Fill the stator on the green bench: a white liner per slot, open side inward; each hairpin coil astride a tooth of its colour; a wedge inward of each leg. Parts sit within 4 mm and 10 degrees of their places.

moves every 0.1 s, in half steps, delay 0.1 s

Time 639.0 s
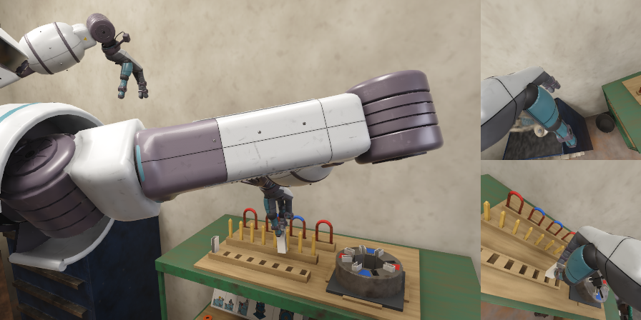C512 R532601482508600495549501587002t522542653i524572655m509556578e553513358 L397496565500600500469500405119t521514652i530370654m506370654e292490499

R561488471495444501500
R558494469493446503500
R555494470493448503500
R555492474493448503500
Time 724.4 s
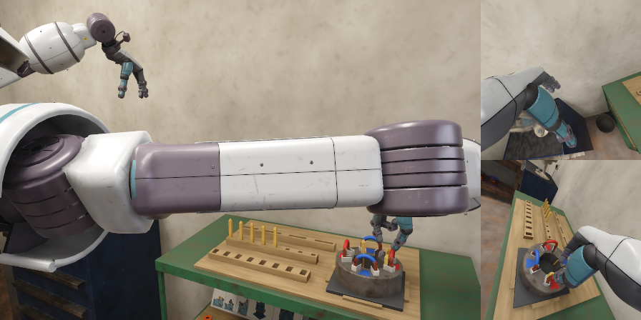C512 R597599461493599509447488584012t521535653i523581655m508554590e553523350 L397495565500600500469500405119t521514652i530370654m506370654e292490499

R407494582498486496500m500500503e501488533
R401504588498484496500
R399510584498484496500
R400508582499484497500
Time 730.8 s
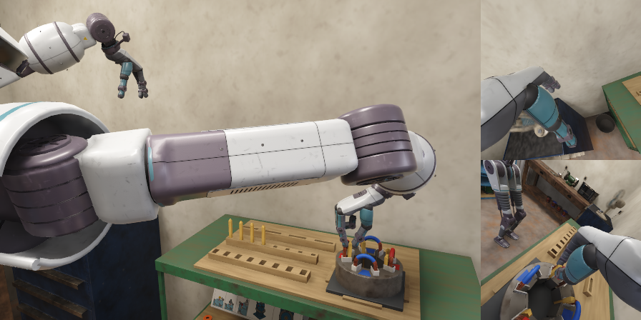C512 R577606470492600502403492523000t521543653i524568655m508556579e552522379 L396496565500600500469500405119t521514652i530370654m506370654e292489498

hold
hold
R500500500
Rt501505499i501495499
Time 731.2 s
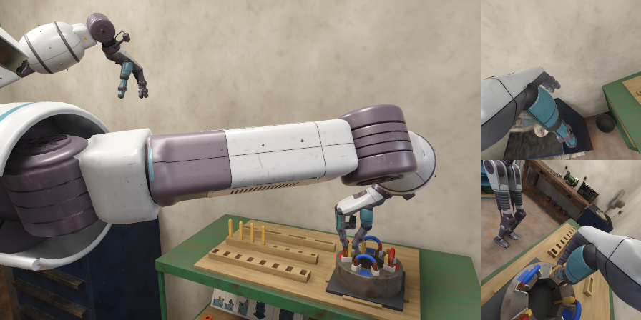C512 R577606470492600502403492523000t522543653i524569655m508556579e552522379 L396496565500600500469500405119t521514652i530370654m506370654e292489498

R500502500t499500500i500499500
Rt500499500i500501500
R500502500
Rt501499500
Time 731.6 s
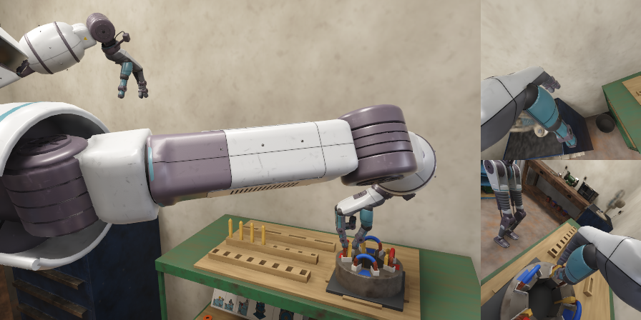C512 R577607470492600502403492523001t521541653i524570656m508556579e552522379 L396496565500600500469500405119t521514652i530370654m506370654e292489498

Rt500499500i500501500
Rt500495499i499505499m500500501
Rt500491500i499512499m500500502
Rm500499509
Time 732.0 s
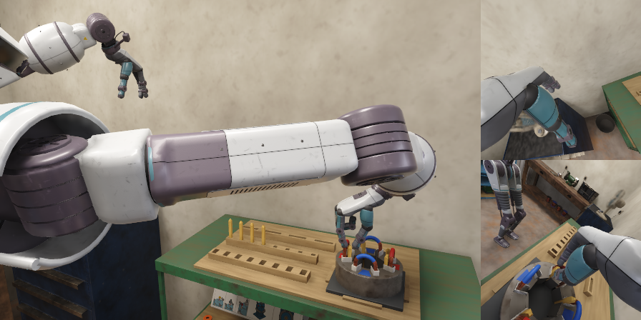C512 R577607470492600502403492523008t521537653i524575655m509556580e552522379 L396496565500600500469500405119t521514652i530370654m506370654e292489498

R500498500t500496500i499507500m500499506
R499484502t500501500m500499508
R498464503m500500506
R478456522500504500500m500500506
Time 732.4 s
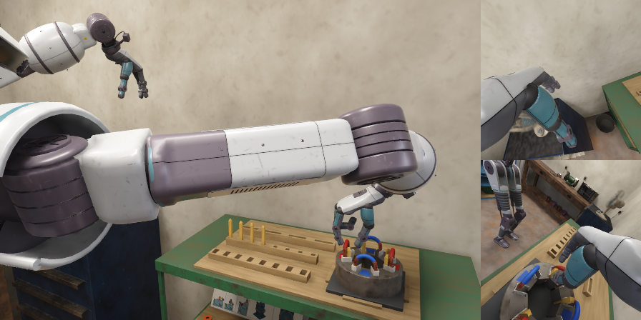C512 R577603470492600502403492523013t521534653i523582655m509554589e552520378 L397496565500600500469500405119t521514652i530370654m506370654e292489498

R443468550499512497500m500500503
R417486574498516496500m500500502
R407500586498516496500
R404506592499518497500
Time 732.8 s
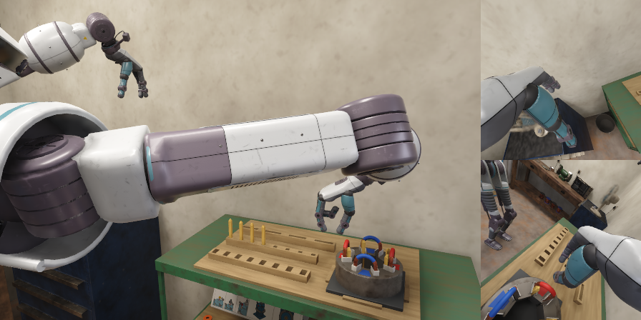C512 R562599484495600501406494533013t521535653i523582655m509554592e552517381 L396496565500600500469500405119t521514652i530370654m506370654e292489498

R403510589499518497500
R404510587501518498500
R402508586501518498500
R401508588502518497500
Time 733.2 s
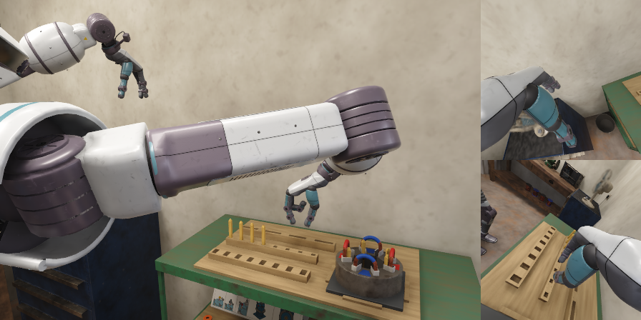C512 R541601503497600500411497546013t521535653i523582655m509554593e549513392 L397496565500600500469500405119t521514652i530370654m506370654e292489498

R401508588502518497500
R409510583501518498500
R422512572501516498500
R444518551501510498500
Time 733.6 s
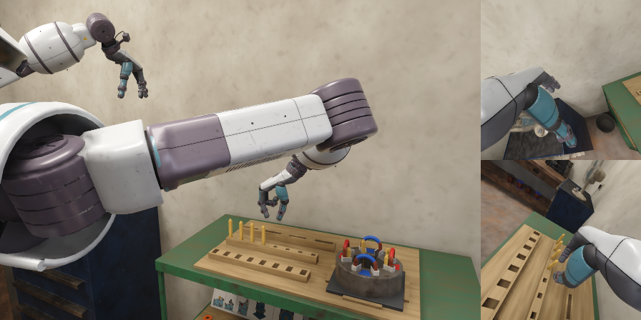C512 R521603521499600500418499557013t521535653i523582655m509554593e544510405 L396496566500600500469500405119t521514652i530370654m506370654e292489498

R474524524503506499500
R494522506
hold
hold
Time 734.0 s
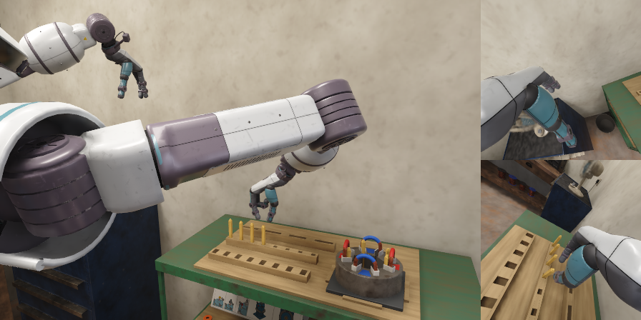C512 R518606524499600500419499559013t521535653i523582655m509554593e543511408 L397496565500600500469500405119t521514652i530370654m506370654e292489498

R500502500
hold
hold
hold
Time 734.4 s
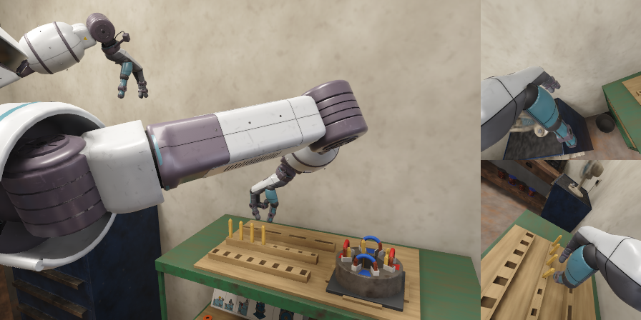C512 R518607524499600501419499559013t521535653i523582655m509554593e543511408 L396496565500600500469500405119t521514652i530370654m506370654e292489498

R498520496t500503500i500497500
R495540492t500505500i501496500
R495544492i501496500
R498530499t500504500i501496500
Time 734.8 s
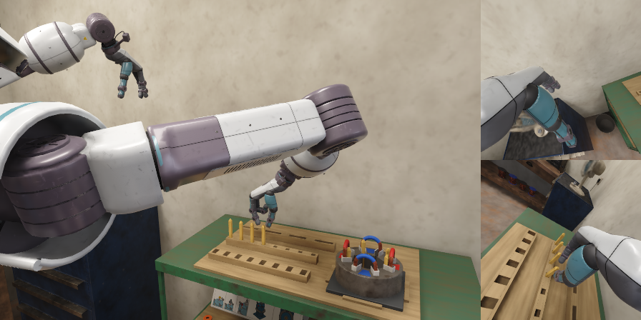C512 R517613523499600501419499559007t522539653i524578655m509554593e543514409 L396496565500600500469500405119t521514652i530370654m506370654e292490498

R497516501t500504500i500496500
Rt500504500i500496500
R500498500t500504500i500496500
Rt499504500i500496500
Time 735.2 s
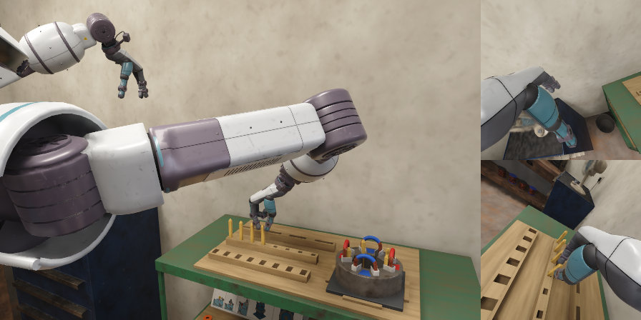C512 R517615523499600501419499559001t522543653i524574655m509554593e543515409 L396496565500600500469500405119t521514652i530370654m506370654e292489498

Rt500504500i501496500
R500494500t500500499i500499500
R500474500t501503499i501496499m500500499
R503452499t501507498i501493498m500500496
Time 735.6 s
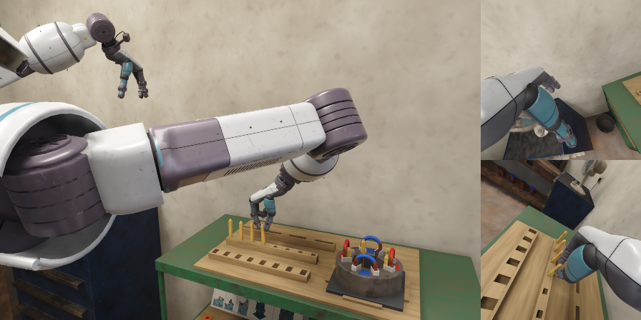C512 R517611523499600501419499559000t522544653i524572655m509554592e543514408 L397496566500600500469500405119t521514652i530370654m506370654e292489498

R516432489500502500500t501509497i501491497e505462473
R537426473500506500500i501492497m500500496
R568438452502512501500t500509497i501491497m500500496
R594456435501516503500t501509498m500500496
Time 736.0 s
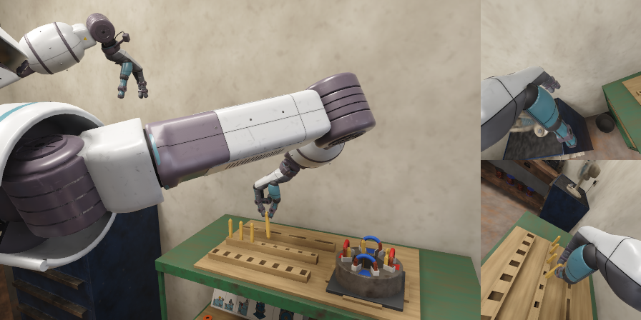C512 R525598518499600502422498563000t522545652i524571655m509554587e546508398 L396496566500600500469500405119t521514652i530370654m506370654e292489498

R608468427501518503500m500500496
R610470428501518503500m500500496
R605468430501518503500
R602468430502518501500m500500496
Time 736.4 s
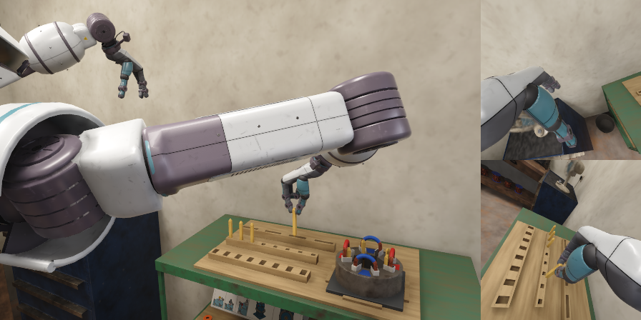C512 R548591502497600503431496572000t521546653i524571655m509555583e551510378 L397496565500600500469500405119t521514652i530370654m506370654e292490499

R605466430500518500500
R607468429499518502500
R607468429501516503500m500501498
R603474433502516501500
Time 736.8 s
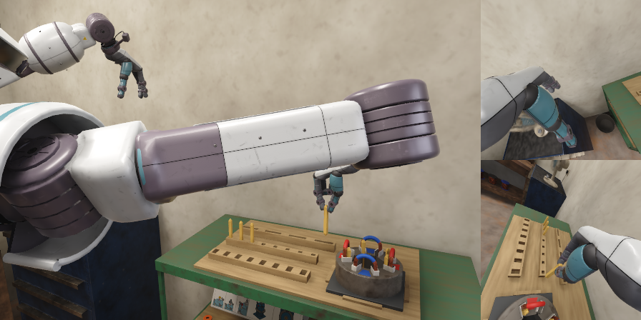C512 R571584486496600505441493581000t522546653i524571655m509555580e553513363 L396496565500600500469500405119t521514652i530370654m506370654e292490498

R578502447500514500500
R551534465500510500500
R523544486
R505534499498500499500
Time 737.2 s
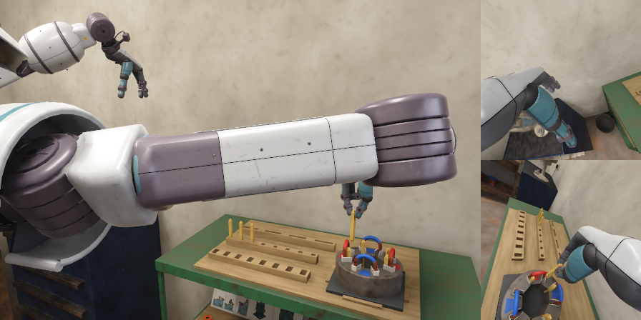C512 R584589478496600506448492585000t522546653i524571655m509556578e553517357 L397496565500600500469500405119t521514652i530370654m506370654e292490499

R501518503
hold
hold
hold
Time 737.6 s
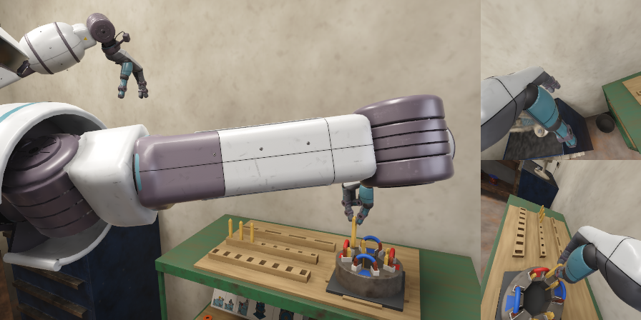C512 R584591478496600506447493585000t522546653i524571655m509556578e553517358 L396496565500600500469500405119t521514652i530370654m506370654e292489499

hold
R497506501502502501500
R497512501505504503500
R500520500507502504500
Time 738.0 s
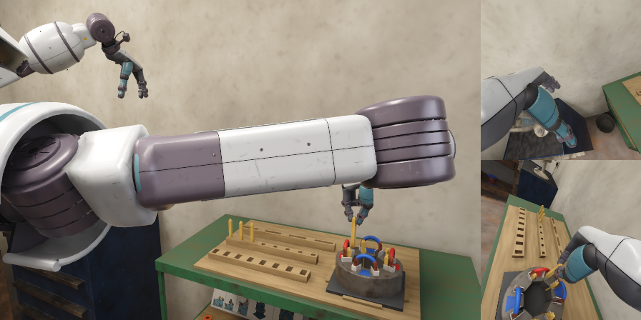C512 R584592478495600507449491585000t522546653i524571655m509556578e553518357 L396496565500600500469500405119t521514652i530370654m506370654e292490499

R501526498505500503500
R500532500
R499538502
R495544504497500498500
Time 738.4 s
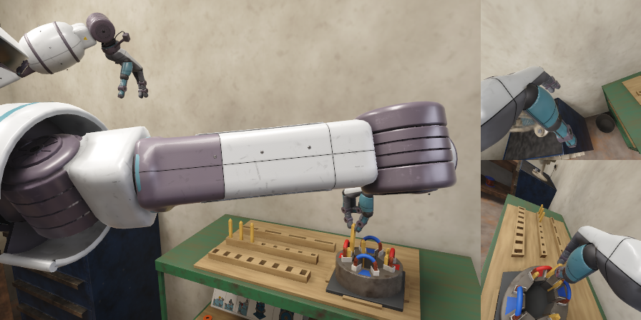C512 R584599478494599510449489585000t522546653i524571655m509556578e554519358 L397496565500600500469500405119t521514652i530370654m506370654e292489499

R495548504492500493500
R497534505
R499518502
hold
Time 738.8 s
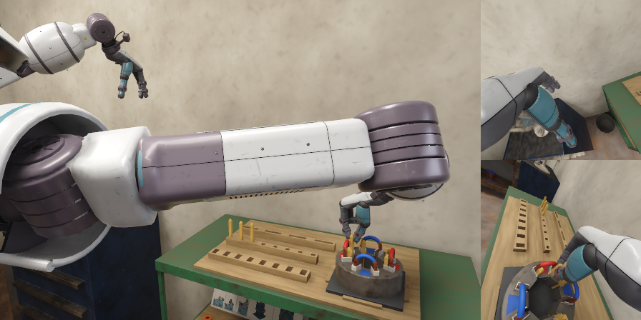C512 R583606479497600506449493586000t522546653i524571655m509556578e554520361 L396496566500600500469500405119t521514652i530370654m506370654e292490499

R500500500498500499500
hold
R500500500500500500500
Rt501506498i501493498
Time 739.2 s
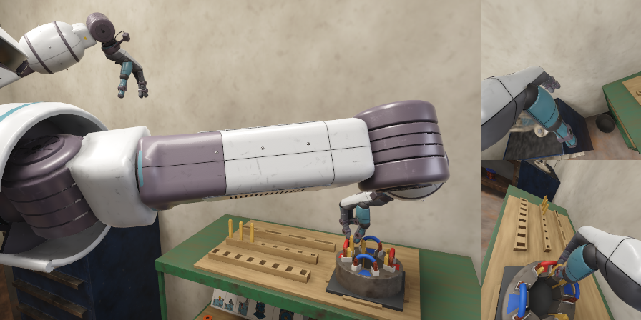C512 R583606479497600505449494586000t522546653i524571655m509556578e554519361 L396496565500600500469500405119t521514652i530370654m506370654e292489499

Rt500502499i500498499
R500500500t500499500i500501500
R500502500
Rt500499500i500501500
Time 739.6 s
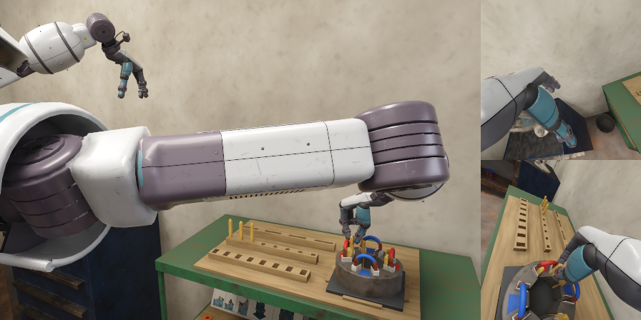C512 R583607479497600506449494586000t521544653i524573655m509556578e554520361 L396496565500600500469500405119t521514652i530370654m506370654e292490499

Rt500499500i500501500
Rt500497500i499503500
Rt500493500i499506500m500499503
Rt500492500i499507500m500500505
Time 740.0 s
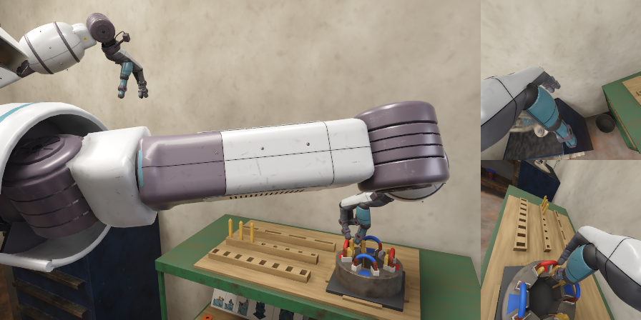C512 R583607479497600506449494586006t521540653i523577655m509555580e554520362 L396496565500600500469500405119t521514652i530370654m506370654e292490499

R500498500m500499510
R500494500
R497476501m500501505
R489458507500498500500m500500503
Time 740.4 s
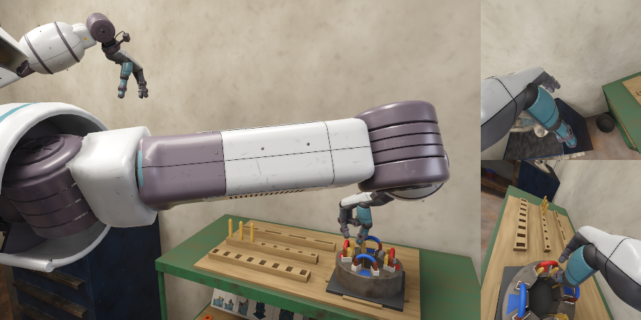C512 R583605479497600506449494586012t521535653i523581655m509555589e554519361 L397496565500600500469500405119t521514652i530370654m506370654e292490499

R458460528500494500500m500500503
R425476551498488499500m500499504
R405492567497486498500
R397502571498484499500
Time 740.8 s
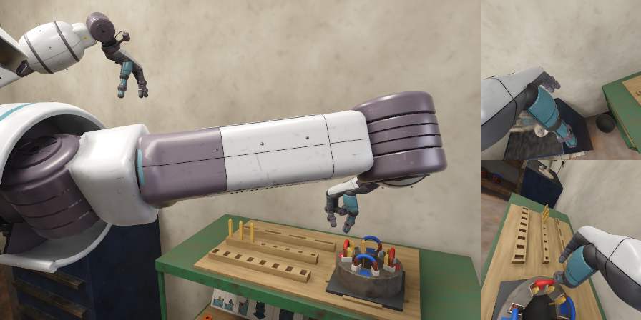C512 R569599488497600505442495582012t521535653i523581655m509554592e553515366 L396495565500600500469500405119t521514652i530370654m506370654e292489498

R397508571498484499500
R397508571498484499500
R395506570501484498500
R395508568500484500500
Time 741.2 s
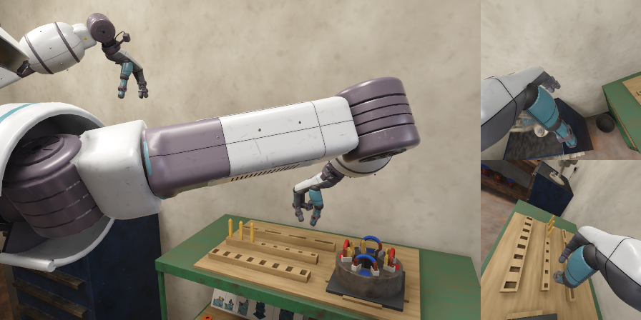C512 R546600504499600503433497574012t521535653i523581655m509554593e551510382 L397496565500600500469500405119t521514652i530370654m506370654e292489499

R396508569498484499500
R395508570498484499500
R396508573500484500500
R401508569500484500500
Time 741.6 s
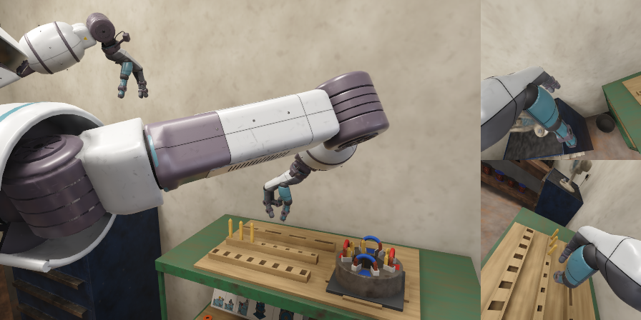C512 R523602519499600501424499565012t521535653i523581655m509554593e546508400 L396496565500600500469500405119t521514652i530370654m506370654e292489499

R411508559500486500500e468494577
R428512546500488500500e470496566
R459518527e483506541
R485522510
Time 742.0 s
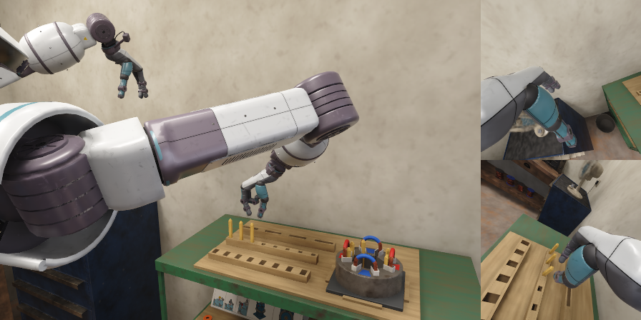C512 R508604530500600500419499559012t521535653i523581655m509554593e539508414 L396496566500600500469500405119t521514652i530370654m506370654e292489498

R500518500
R503504499
hold
hold
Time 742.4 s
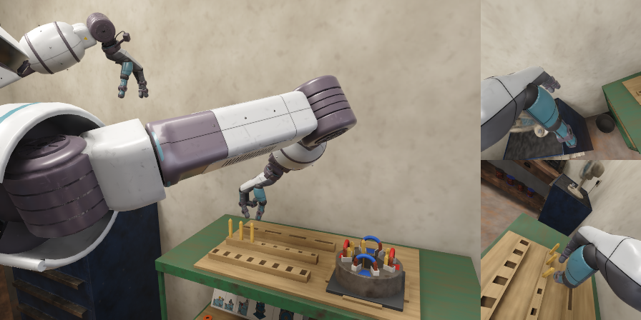C512 R508607529499600501419499559012t521535653i523581655m509554593e540509415 L397496565500600500469500405119t521514652i530370654m506370654e292489499

hold
hold
R498520496t500501500i500498500
R495538492498498499500t500504500i500495500
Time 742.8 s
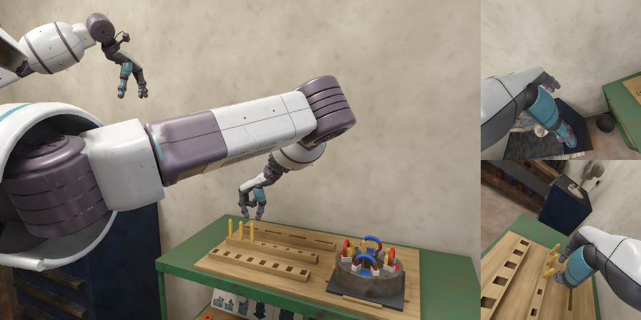C512 R507610529499600501419499559011t521536653i523580655m509554593e540510415 L396496565500600500469500405119t521514652i530370654m506370654e292489498

R495540492
R497528498500500500500t500504500i501494500
Rt500504500i501494500
Ri501495500
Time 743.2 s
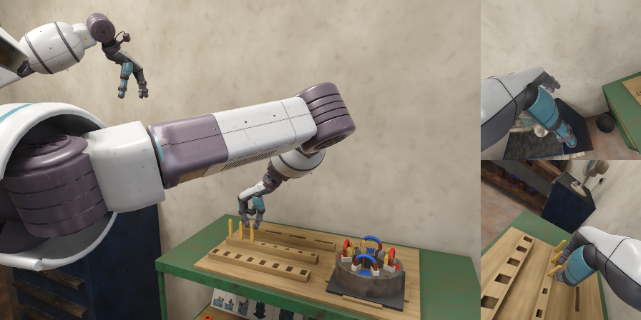C512 R507615528500600500419500558003t521540653i524574655m509554593e540513416 L397496565500600500469500405119t521514652i530370654m506370654e292490499

R500500500t500504500i501494500
Rt500504500i500495500
R500500500t500501500
R500494500t500502499i500496498m500500499
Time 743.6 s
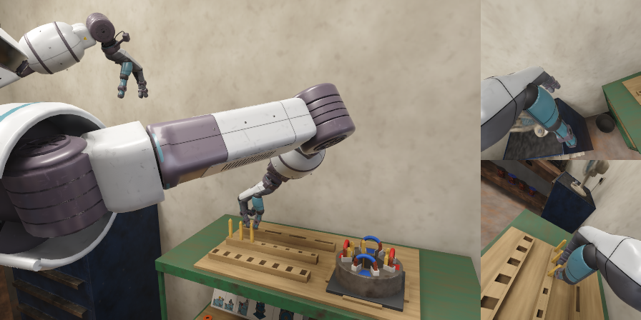C512 R507615528500600500419500558000t521542653i524570656m509554593e540513416 L396496565500600500469500405119t521514652i530370654m506370654e292490499

R500474500t501506498i501493497m500500497
R504450498t501510497i501492497m500499496
R518430485500508500500m500500496
R536426468500516500500i501492497m500500496
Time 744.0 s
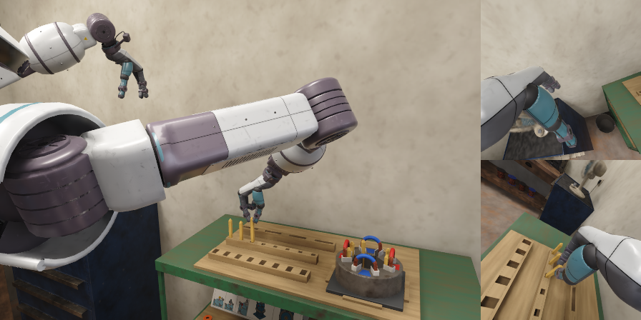C512 R508605527500600500420500560000t521543653i524569655m509554589e541508412 L396496566500600500469500405119t521514652i530370654m506370654e292489499

R564440443502526501500m500500496e527458411
R588458422503534499500m500500496
R598468414502538501500
R598468414502540501500t502509498m500500496
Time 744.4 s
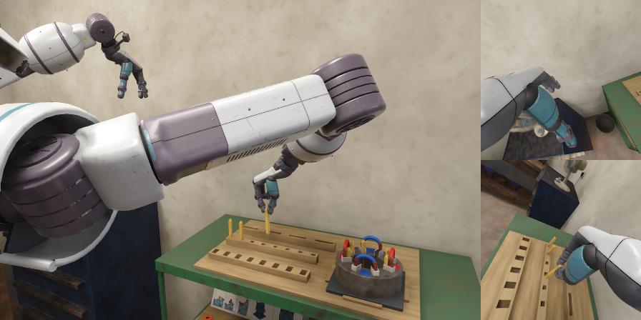C512 R528594510499600502440498580000t521543653i525569655m509554584e547501389 L397496565500600500469500405119t521514652i530370654m506370654e292490499

R598468417500540500500
R596466417500538500500m500500496
R592468420500538500500
R591470421501538498500m500501498e508542384
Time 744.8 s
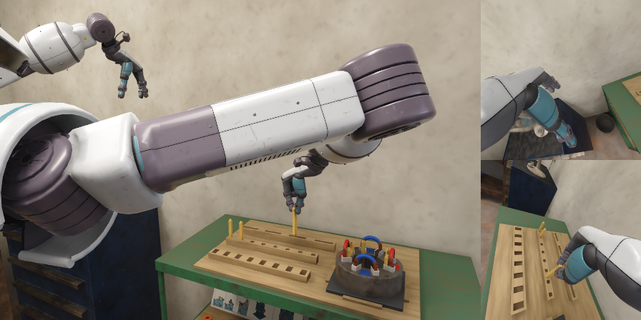C512 R546588494499600504462496592000t521544653i524569655m509554580e551502362 L396496565500600500469500405119t521514652i530370654m506370654e292490499

R590470423501536498500
R590472423500534500500
R588474427500534500500
R584484429500534500500
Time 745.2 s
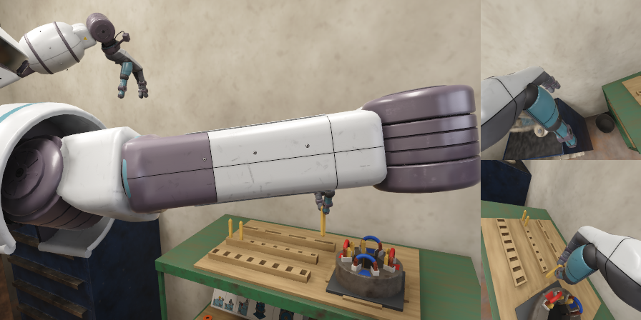C512 R565582478499600506487494599000t521544653i524569655m509555579e552519339 L397496565500600500469500405119t521514652i530370654m506370654e292490499

R581490430500534500500e487642436
R590494423500536500500e478636447
R597502418500538500500e474610454
R578528432498532499500
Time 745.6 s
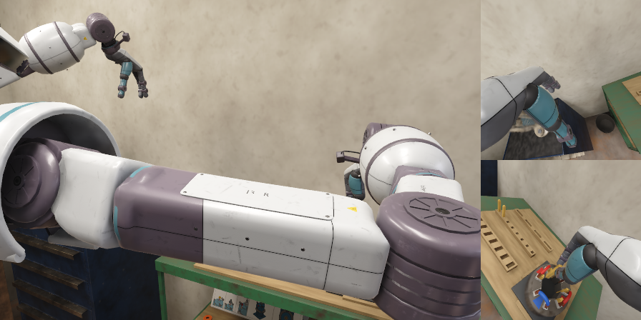C512 R584581462499600508514492599000t521544653i524569655m509555579e547549327 L396496565500600500469500405119t521514652i530370654m506370654e292490498

R551550454497520498500
R527546479499510497500
R511536493
R501520498498500499500
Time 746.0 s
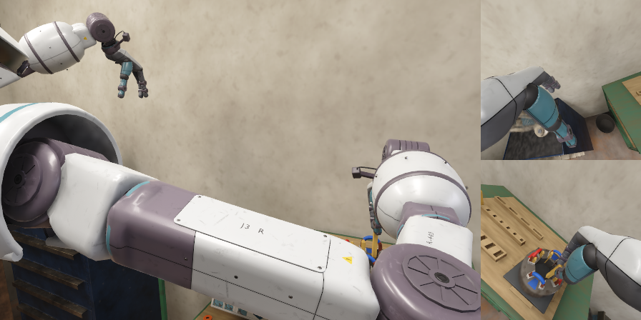C512 R591590456500600508523493597000t521544653i524569655m509555579e544557323 L397496565500600500469500405119t521514652i530370654m506370654e292490499

R500506500
R500500500498500499500
R501500498
hold
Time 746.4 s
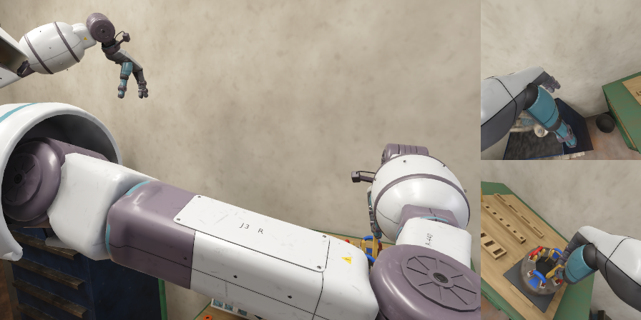C512 R590591456500600507523494597000t521544653i524569655m509555579e544557323 L396496565500600500469500405119t521514652i530370654m506370654e292490499

hold
R500506500496500500500
R499514497493502500500
R498520499492502502500
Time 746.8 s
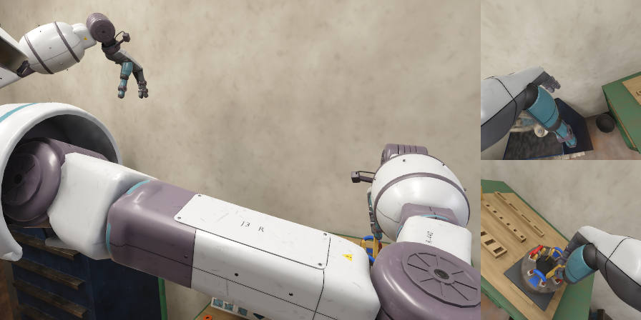C512 R591592455500600504524496597000t521544653i524569655m509555579e545555324 L396496565500600500469500405119t521514652i530370654m506370654e292490499

R500528500493500500500
R502532501
R499536497502500501500
R498540496507500500500
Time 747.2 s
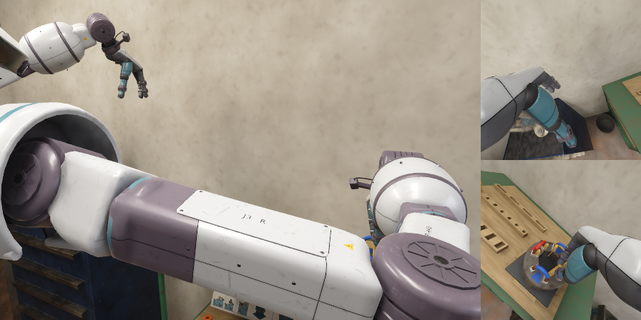C512 R590599455500600501524499597000t521544653i524569655m509555579e545555324 L396496565500600500469500405119t521514652i530370654m506370654e292490499

R499542495510500499500
R500532496507500500500
R501516498
R499506502
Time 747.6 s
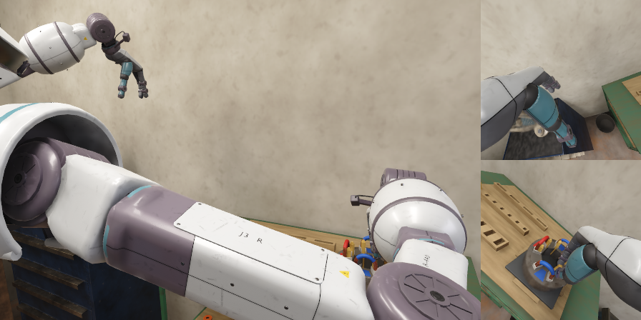C512 R591606455500600506524494597000t521544653i524569655m509555579e543562322 L397495565500600500469500405119t521514652i530370654m506370654e292490499

hold
hold
hold
Rt502507498i501494498m500501499
